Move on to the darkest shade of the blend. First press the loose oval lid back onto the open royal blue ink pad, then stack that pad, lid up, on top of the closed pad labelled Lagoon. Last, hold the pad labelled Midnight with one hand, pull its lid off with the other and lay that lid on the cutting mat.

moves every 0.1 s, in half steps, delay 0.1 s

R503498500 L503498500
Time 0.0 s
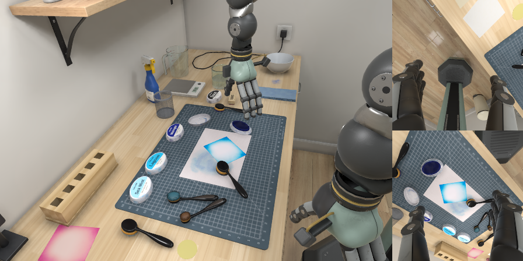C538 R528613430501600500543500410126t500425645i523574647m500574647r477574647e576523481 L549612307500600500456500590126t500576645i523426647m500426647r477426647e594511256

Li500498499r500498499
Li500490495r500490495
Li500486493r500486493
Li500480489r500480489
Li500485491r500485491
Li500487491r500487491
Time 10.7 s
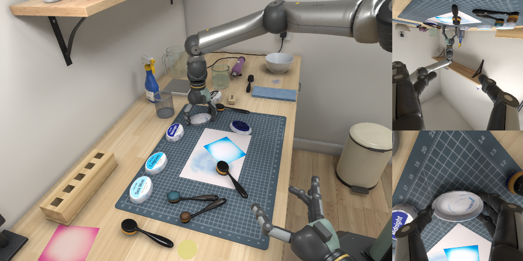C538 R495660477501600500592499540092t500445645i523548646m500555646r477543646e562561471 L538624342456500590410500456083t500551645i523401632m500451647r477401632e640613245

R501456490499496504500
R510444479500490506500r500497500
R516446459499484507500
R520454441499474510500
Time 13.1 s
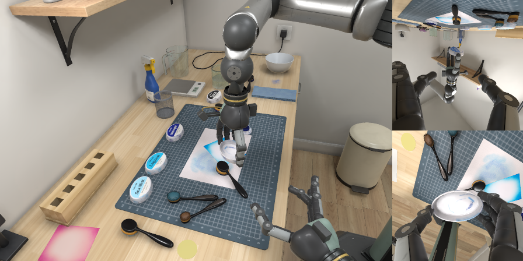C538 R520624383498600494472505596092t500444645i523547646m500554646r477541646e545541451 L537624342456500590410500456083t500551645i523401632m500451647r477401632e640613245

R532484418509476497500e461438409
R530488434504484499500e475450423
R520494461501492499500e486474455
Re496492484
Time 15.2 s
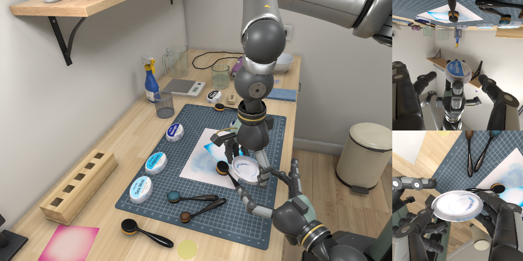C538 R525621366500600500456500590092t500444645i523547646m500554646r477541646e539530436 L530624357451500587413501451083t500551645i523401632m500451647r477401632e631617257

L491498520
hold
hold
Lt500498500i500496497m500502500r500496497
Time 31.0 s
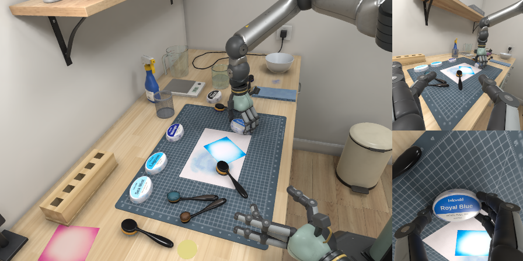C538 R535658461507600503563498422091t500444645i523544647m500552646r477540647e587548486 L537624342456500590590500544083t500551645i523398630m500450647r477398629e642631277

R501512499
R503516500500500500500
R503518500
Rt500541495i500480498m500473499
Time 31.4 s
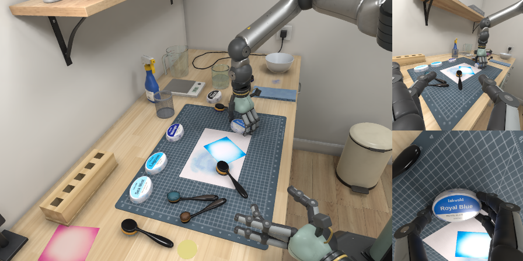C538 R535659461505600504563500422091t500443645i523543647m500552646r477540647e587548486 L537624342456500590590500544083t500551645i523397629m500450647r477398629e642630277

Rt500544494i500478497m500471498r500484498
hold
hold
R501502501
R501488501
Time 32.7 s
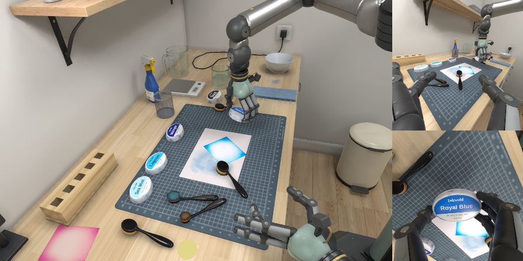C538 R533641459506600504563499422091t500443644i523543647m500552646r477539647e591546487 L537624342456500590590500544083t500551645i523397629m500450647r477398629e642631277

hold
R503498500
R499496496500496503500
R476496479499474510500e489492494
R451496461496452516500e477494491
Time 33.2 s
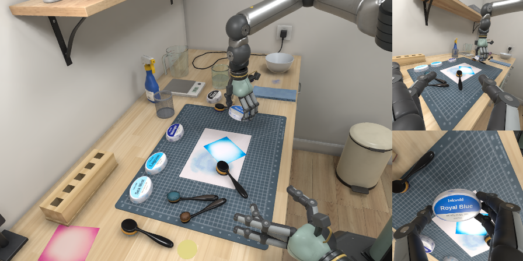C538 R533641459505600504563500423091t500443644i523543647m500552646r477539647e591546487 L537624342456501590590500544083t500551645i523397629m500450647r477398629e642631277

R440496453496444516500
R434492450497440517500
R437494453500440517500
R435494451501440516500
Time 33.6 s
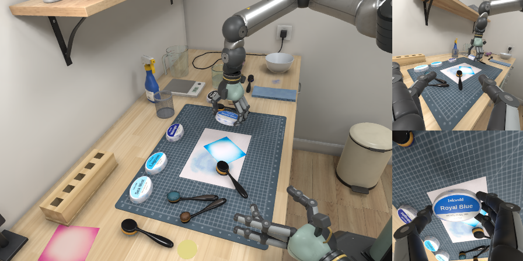C538 R520641450493600501588506453091t500443644i523543647m500552646r477539647e585547485 L537624342456501590590500544083t500551645i523397629m500450647r477398629e642631277

R437494450503440511500
R434494450506440511500
R434496450507440510500
R434496450508440509500
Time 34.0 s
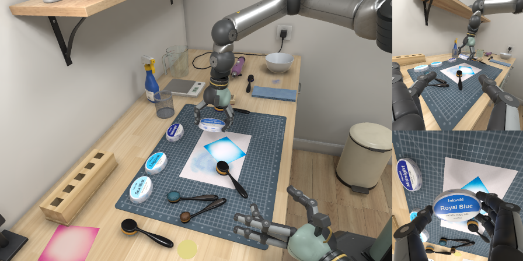C538 R505640439485599497599515497091t500443644i523543647m500552646r477539647e575551481 L537624342456501590590500544083t500551645i523397629m500450647r477398629e642631277

R434494450511440506500e434520456
R433492449513438504500e430514446
R431492450513438502500
R435496451514442497500
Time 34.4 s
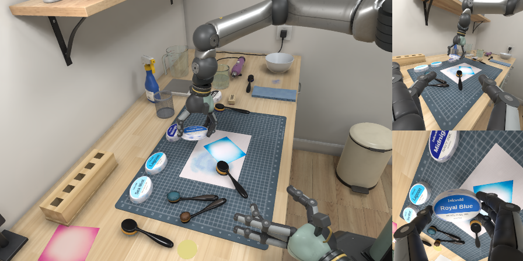C538 R488639427483598497586517548091t500443644i523543647m500552646r477539647e558556468 L537624342456501590590500544083t500551645i523397629m500450647r477398629e642631277

R434496450514440494500
R437496450513440490500e423488402
R437498450513442487500e425470383
R437492453513444490500e433466375
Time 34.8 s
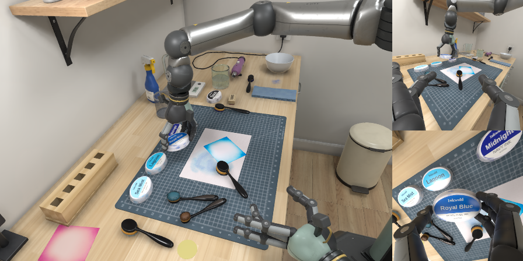C538 R473639416490600499557506582091t500443644i523543647m500552646r477539647e541554447 L537624342456501590590500544083t500551645i523397629m500450647r477398629e642631277

R463492471509464494500e461476415
R490494493
hold
hold
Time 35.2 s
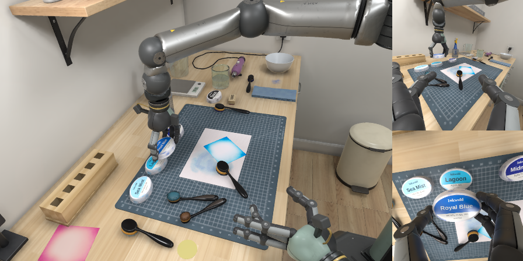C538 R466638412494600503539500592091t500443644i523543647m500552646r477539647e537551437 L537624342456500590590500544083t500551645i523397629m500450647r477398629e642631278

R483518506
R463536511501502501500e478508440
R462542512e477510431
R469534511
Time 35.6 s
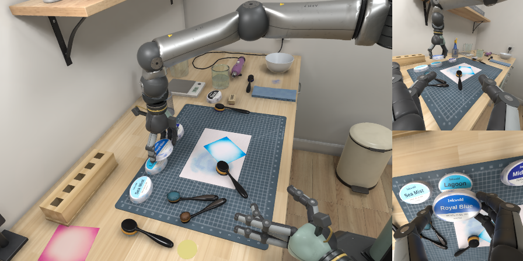C538 R461644413494600503540500592091t500443645i523543647m500552646r477539647e533553428 L537624342456501590590500544083t500551645i523397629m500450647r477398629e642631277

R483532511
R489530508
R497526503 L504498499
R501524499t500533497i500483498m500478499r500488498
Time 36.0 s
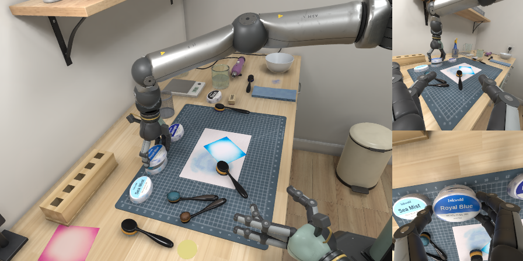C538 R456651416494600503540500592091t500443644i523543647m500552646r477539647e532557420 L537624342456501590590500544083t500551645i523397629m500450647r477398629e642631278

R506514500t500511501i500494500m500492501r500496500
Rt500499500i500501500m500501500r500501500 L503498500
hold
Ri500501500m500501500r500501500
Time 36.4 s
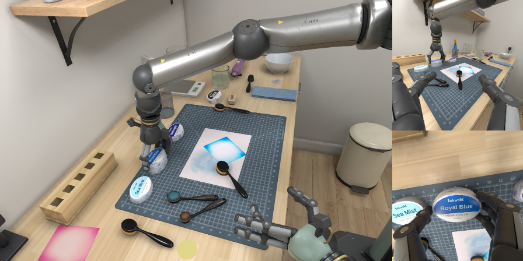C538 R456654416493600503540500592095t500441644i523545646m500554646r477541647e532560418 L537624342456501590590500544083t500551645i523397629m500450647r477398629e642631277

Rt500499500i500501500r500501500
Rt500498500i500503500m500503500r500503500
Rt500496500i500509500m500506500r500509500
Rt500494500i500515500m500510500r500518500
Rt500494500i500516499m500510500r500520499
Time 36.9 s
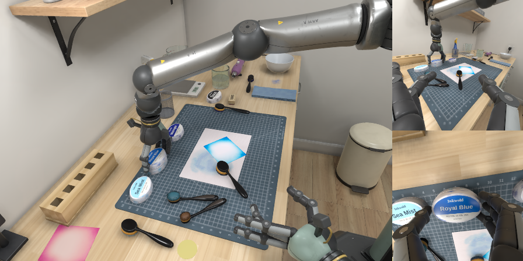C538 R456654416494600503540500592102t500438644i523551647m500558646r477546647e532560418 L537624342456501590590500544083t500551645i523397629m500450647r477398629e642631277

Rt500493500i500512499m500510500r500516499
Ri500508500m500507500r500510500
Rm500503500r500505500
Rt500500501
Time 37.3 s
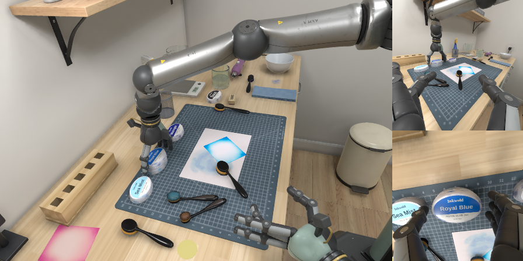C538 R456654416494600503540500592121t500432644i523566646m500570646r477566646e532560418 L537624342456500590590500544083t500551645i523397629m500450647r477398629e642631277

Rm500498500
Ri500499500m500497500
Rm500497500
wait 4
R506496500
R508496500
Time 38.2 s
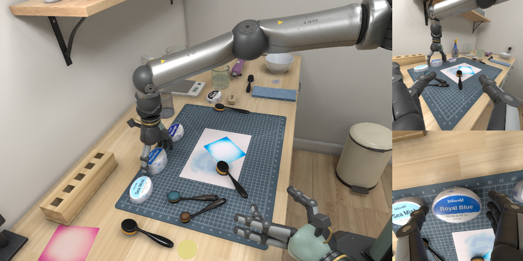C538 R456654416494600503540500592117t500432645i523566647m500566647r477567646e532560418 L537624342456501590590500544083t500551645i523397629m500450647r477398629e642631277

hold
R506496500
hold
R504492499
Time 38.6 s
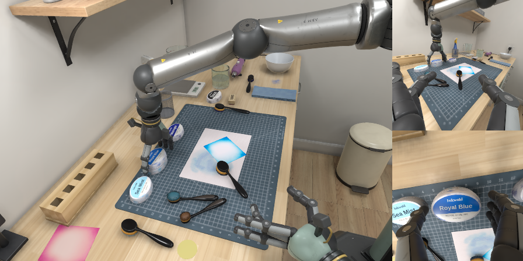C538 R456654416494600503540500592117t500432645i523566647m500566647r477567646e532559419 L537624342456501590590500544083t500551645i523397629m500450647r477398629e642631277

R506474500
R507452501
R508446509
R513452518
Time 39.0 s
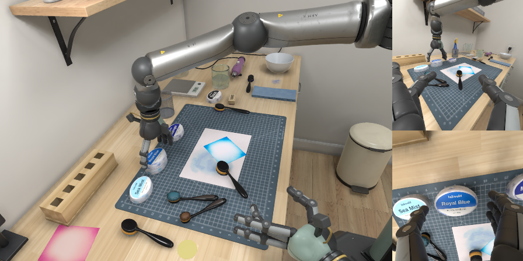C538 R456648416493600503540500592117t500432645i523566647m500566647r477567646e532556422 L537624342456500590590500544083t500551645i523397629m500450647r477398629e642631277

R519464537499496499500
R525472557499494499500
R532482578500492497500
R537490589499490496500
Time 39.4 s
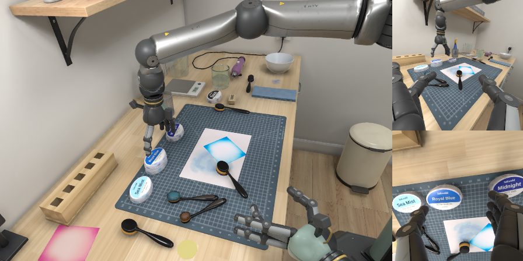C538 R461641428494600502536500593117t500432645i523566647m500566647r477567646e536550436 L537624342456500590590500544083t500551645i523397629m500450647r477398629e642631277

R540496598497488497500
R542498602499488496500
R542498605499490496500
R539498594497490494500
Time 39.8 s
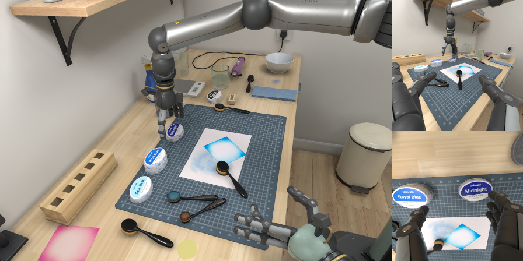C538 R468641447497600501529500596117t500432645i523566647m500566647r477567646e541549447 L537624342456501590590500544083t500551645i523397629m500450647r477398629e642631277

R526498558
hold
R503496500
hold
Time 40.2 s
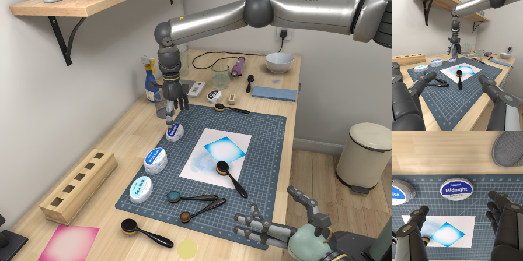C538 R472641458499600499525501597117t500432645i523566647m500566646r477567646e544550452 L537624342456500590590500544083t500551645i523397629m500450647r477398629e642631277

R503502500
R497528500501500499500
R489554500
R489560500
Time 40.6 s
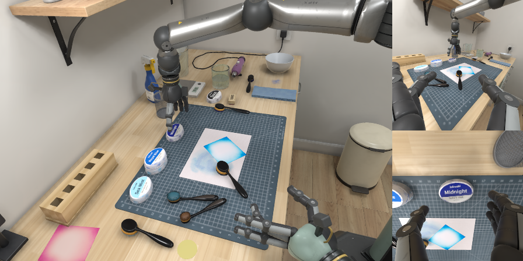C538 R471647458500600500525500597117t500432645i523566647m500566646r477567646e541554446 L537624342456501590590500544083t500551645i523397629m500450647r477398629e642631277

R493556501
R499546501e489534469
R503538500e493528479
R506520500e496518487
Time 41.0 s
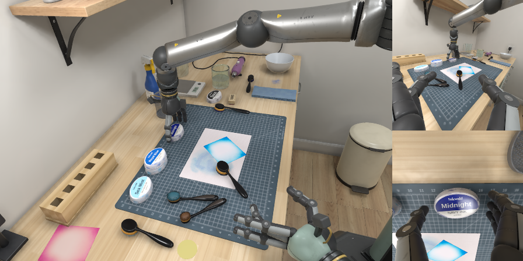C538 R469657459500600500525500597117t500432645i523566647m500566646r477567646e538560440 L537624342456501590590500544083t500551645i523397629m500450647r477398629e642631277

Re497510491
hold
Rt500501500i500498500m500498500r500498500
Rt500504500i500495500m500494500r500494500
Rt500508500i500492500m500491500r500491500
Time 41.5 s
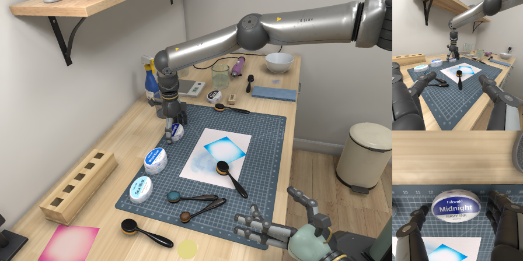C538 R469659459500600500525500597116t500432645i523566647m500566647r477566646e538562439 L537624342456501590590500544083t500551645i523397629m500450647r477398629e642631277

Rt500510500i500490500m500490500r500490500
Rt500509500i500489500m500489500r500489500
Rt500507500i500488500m500489500r500489500
Rt500499500i500488500m500500501r500488500
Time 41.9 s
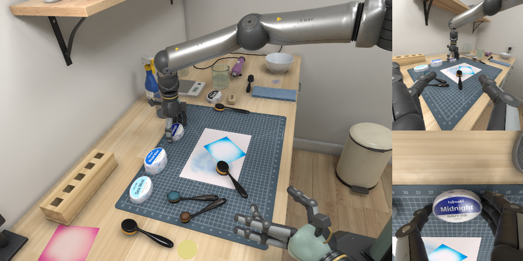C538 R469659459500600500525500597097t500441645i523555647m500555646r477555647e538562440 L537624342456501590590500544083t500551645i523397629m500450647r477398629e642631277

Rt500494499i500489500m500501500r500489500
Rt500511501i500496500m500492500r500496500
R506498497t500527500i500492500m500484500r500492500
Rt500542496i500484499m500475499r500484499
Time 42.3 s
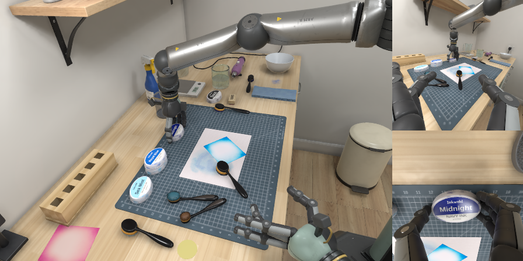C538 R469659459500600500525500597097t500439645i523544647m500554647r477543646e538562440 L537624342456500590590500544083t500551645i523397629m500450647r477398629e642631277

Ri500482498r500483498
Rt500540494i500478497m500470498r500480497
hold
hold
R504472496500498500500t500540495
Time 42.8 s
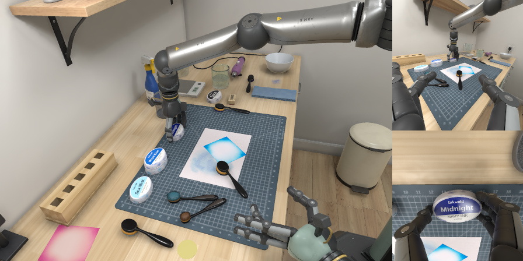C538 R469659458500600500525500597092t500444645i523543647m500554646r477542646e538561440 L537624342456501590590500544083t500551645i523397629m500450647r477398629e642631277

R509448492
R519440476500496503500
R530446462499492504500
R539450442499486504500
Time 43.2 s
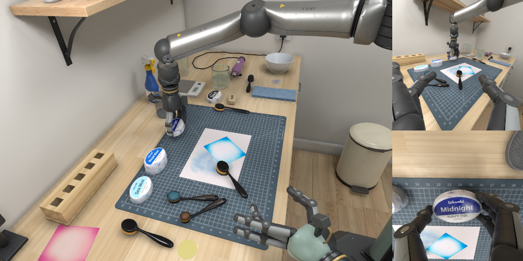C538 R472648454498600500522500598092t500444645i523543647m500553646r477542646e544552452 L537624342456500590590500544083t500551645i523397629m500450647r477398629e642631277

R547458428500482506500
R554462413497480506500
R560464407497478506500 L501498499
R563466404496478504500
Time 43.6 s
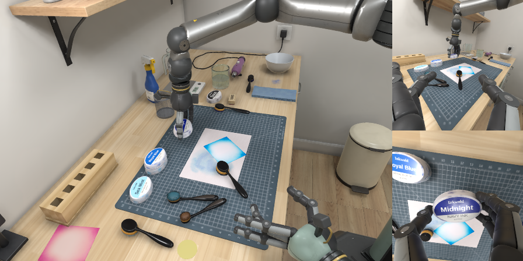C538 R481641439494600499509502600092t500444645i523543647m500553646r477542646e551549461 L537624342456500590590500544083t500551645i523397629m500450647r477398629e642631277

R563466404496478501500
R562466406497478500500
R560466404497476500500
R560468404497476497500e486482483
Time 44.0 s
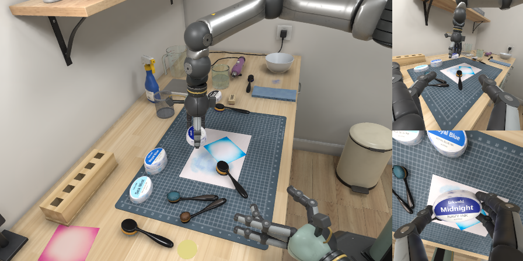C538 R494635419492600496493503600092t500444645i523543647m500553646r477542646e556548466 L537624342456500590590500544083t500551645i523397629m500450647r477398629e642631277

R560468404499478496500e479466476
R560466407501478496500e472458463
R563466404501476496500e468454453
R562466406503478494500e465454445
